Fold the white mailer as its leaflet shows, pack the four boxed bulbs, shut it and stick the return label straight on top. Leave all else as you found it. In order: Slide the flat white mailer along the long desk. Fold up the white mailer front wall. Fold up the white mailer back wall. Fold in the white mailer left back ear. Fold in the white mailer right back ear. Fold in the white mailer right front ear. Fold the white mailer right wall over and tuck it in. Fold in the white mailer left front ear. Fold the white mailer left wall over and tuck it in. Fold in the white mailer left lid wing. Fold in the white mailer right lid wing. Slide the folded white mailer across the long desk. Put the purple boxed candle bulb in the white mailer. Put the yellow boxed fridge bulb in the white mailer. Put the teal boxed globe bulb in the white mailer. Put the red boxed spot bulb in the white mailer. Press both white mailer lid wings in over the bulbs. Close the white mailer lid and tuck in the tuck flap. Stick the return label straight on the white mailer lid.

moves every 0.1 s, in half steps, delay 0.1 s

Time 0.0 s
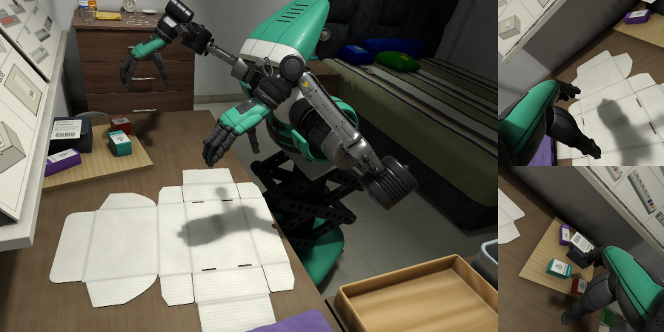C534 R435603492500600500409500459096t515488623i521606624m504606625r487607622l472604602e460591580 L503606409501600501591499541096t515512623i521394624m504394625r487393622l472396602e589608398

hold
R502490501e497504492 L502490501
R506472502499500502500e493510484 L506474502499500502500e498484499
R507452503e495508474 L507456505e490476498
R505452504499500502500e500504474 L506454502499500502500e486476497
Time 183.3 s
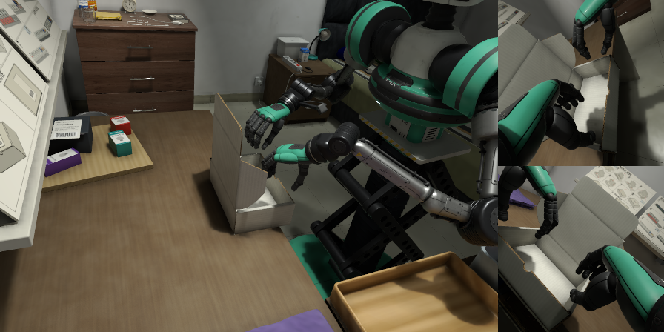C534 R525632462465590473429456445029t515525624i521569625m504569625r488570621l472572610e606626553 L542632423488599508581514443057t515489624i522416626m504417626r488417621l472415609e643606369

R541532445505548498500i500499500m500499500e529524412 L554484414507484499500
R523558468504526500500e511506468 L546486411506484496500
R509570488503510499500t500500499e513500494 L546484411504486495500
R505564498e510498506 L546484411504486495500e570424481
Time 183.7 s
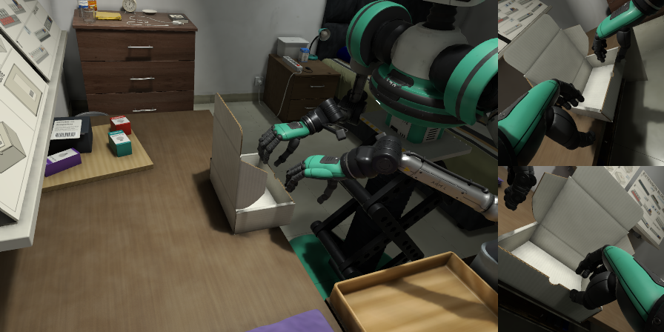C534 R532641453461591486415459467028t515525625i521568626m504569625r487569621l472572610e611629542 L553628404487598512587517454057t515489624i522416626m504417626r488417621l472415609e661591361

R503542499 L546482411504486495500e565452500
L546482411504486495500e558492521
R500502500 L536490432502490494500e540510523
L518498466501494496500e514508512
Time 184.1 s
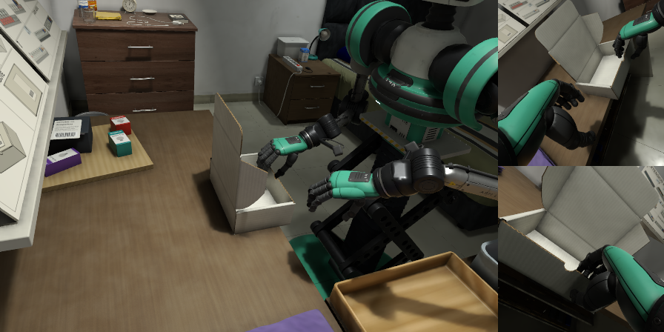C534 R532648453461591486415459467028t515525624i521568626m504569625r487569621l472572610e612629543 L563624386488598514592516463057t515489624i522416626m504417626r488417621l472415609e673586364

L504500491
hold
hold
hold
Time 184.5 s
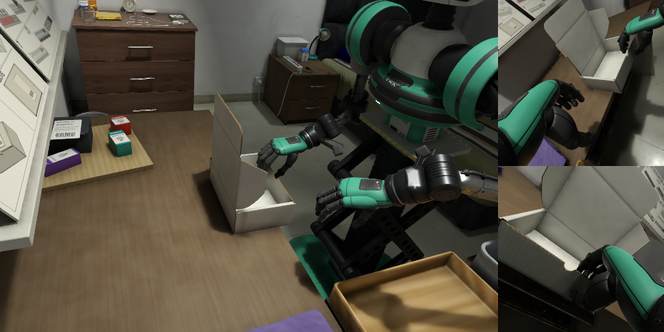C534 R532648453461591487415459467028t515525624i521568626m504569625r487569621l472572610e612629543 L564624384489598514592515465057t515489624i522416626m504417626r488417621l472415609e674587364

hold
R502500501
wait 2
R500498500t500499500i500499500
Rt500504500i500494500m500495500r501495500l500495500
hold
Ri500494500m500495500r500495500l500495500
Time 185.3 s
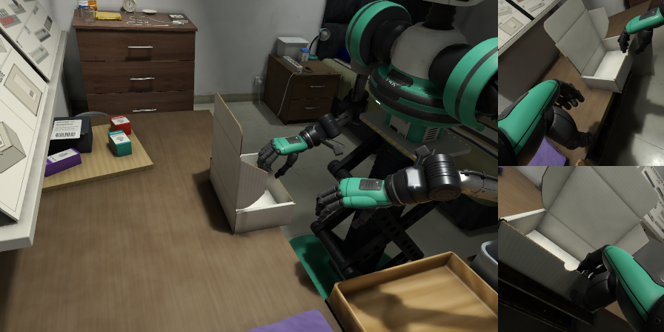C534 R532648453461591487415459467022t515527624i521564626m504565625r488566621l472568610e612629543 L564624383489598514592515465057t515489624i522416626m504417626r488417621l472415609e674587364

Rt500503500i500494500m500495500r500495500l500494500
Rt500503500i500494500m500495500r500496500l500494500
Rt500503500i500494499m500495500r500495500l500494500
Rt500504500i500494499m500495500r500495500l500494500
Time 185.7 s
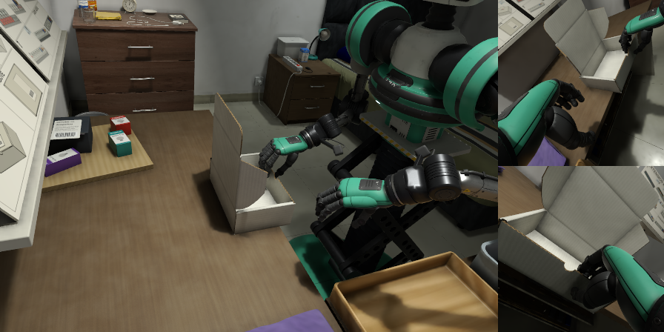C534 R532648453461591487415459467013t515530624i521558626m504560625r488561621l472562610e612629543 L564624383489598514592515465057t515489624i522416626m504417626r488417621l472415609e674587364

Rt500504500i500495500m500495500r500495500l500494500
Rt500504500i500496500m500495500r500495500l500494500
Rt500504500i500497500m500495500r500495500l500499499
Rt500501500m500498500r500495500l500500499
